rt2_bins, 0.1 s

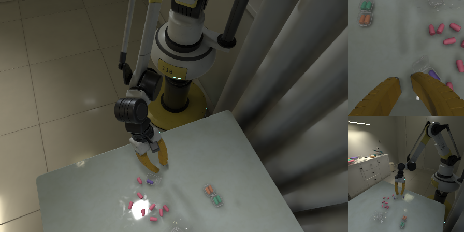R 619 140 52, 19 45 -87, 92 -38 0, 18. Camera 854 215 852, -48 -11 -87, -37 92 9

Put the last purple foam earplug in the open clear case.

0 118 129 126 128 128 113 186
